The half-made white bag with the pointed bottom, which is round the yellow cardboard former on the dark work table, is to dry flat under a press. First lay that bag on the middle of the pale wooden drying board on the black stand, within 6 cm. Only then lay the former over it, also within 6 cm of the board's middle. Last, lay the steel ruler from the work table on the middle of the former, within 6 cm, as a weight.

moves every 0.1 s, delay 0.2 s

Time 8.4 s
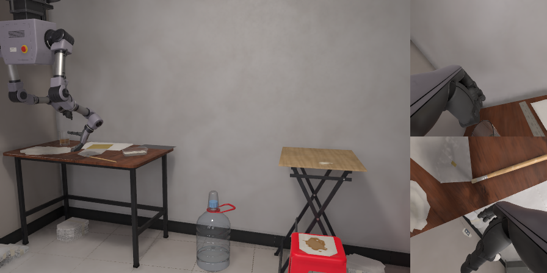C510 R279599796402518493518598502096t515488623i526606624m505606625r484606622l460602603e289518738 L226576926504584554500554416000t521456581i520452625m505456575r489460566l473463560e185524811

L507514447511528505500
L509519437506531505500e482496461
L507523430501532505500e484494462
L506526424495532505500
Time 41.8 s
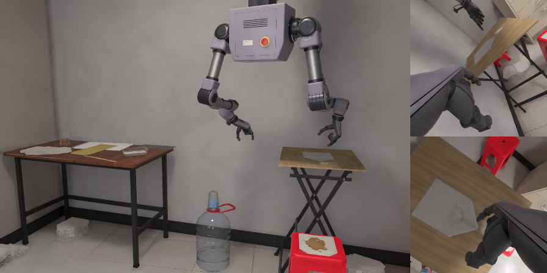C510 R675583732428565523567575497043t515508620i524589625m505544574r489540566l473537560e640523660 L571592787516596523401514509045t515492620i524409626m505456575r489460566l473463560e510522713

R493489522510472498500t500509495i499491491 L523491516496503500500t500490495i499508488
R494489522511473497500t500503498i499491495 L523490516497503500500t500496499i499508492
R494489522512473497500t501503500i500497499 L523490516497504501500t501496500i500504497
R494488521512473497500t500502500i500497500 L523489515497504501500t500498500i500503499
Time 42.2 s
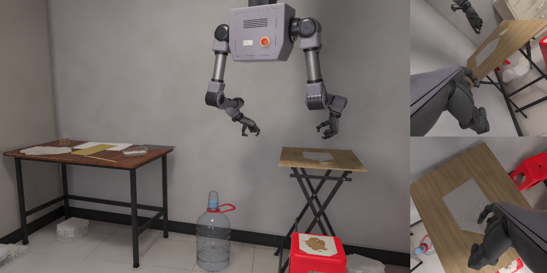C510 R672578741424565501561570537025t515520609i523575610m505544574r489540566l473537560e641523669 L581588795517597518402515513027t515480609i524422612m505456575r489460566l473463560e519524722

R495488522512473496500t500504499i500498499m500500499r500500499l500500499 L523487515497504501500i500504500
R496488521512474496500t500499500i500499500m500500499r500500499 L522486513497504501500t500497499i500505498m500500499r500500499l500500499
R496487521513473496500t500499500i500498500 L521485513497504501500t500501500i500501500m500501500r500499500
R497486521513474495500t500504499i499494498m500500498r500500498l500500499 L521484513497503501500t500500499i500502500r500500501
